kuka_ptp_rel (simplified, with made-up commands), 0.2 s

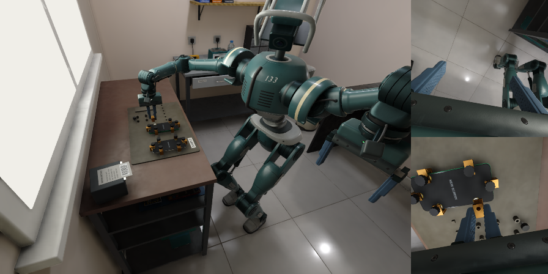R joints 71 61 -69 94 -99 94 -47, 477 -354 78, 1 0 -100, 98 -21 1, 15. L joints 21 123 -7 104 124 -97 8, 304 464 319, 0 0 -100, 0 -100 0, 110. Torso joints 320. Base. Camera 736 529 649, -44 -64 -62, -84 54 4

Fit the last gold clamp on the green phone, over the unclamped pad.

R: PTP_REL {A1 -2.67, A2 2.54, A3 -0.46, A4 0.38, A5 -0.42, A6 -3.10, A7 -2.48}
R: GRIP(9.5)
